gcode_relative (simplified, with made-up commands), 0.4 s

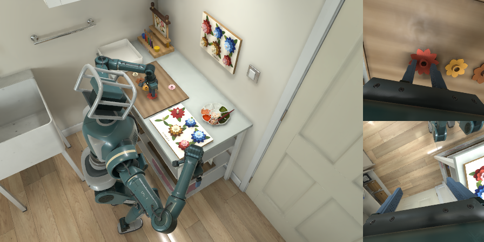R 331 -337 182, 0 1 -100, -1 100 1, 110. L 366 401 36, -1 -1 -100, -13 99 0, 34. Base. Camera 35 -843 1335, 26 57 -78, 92 -39 2

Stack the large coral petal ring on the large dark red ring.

T2 G91 G1 X-0.2 Y0.1 Z-10.7
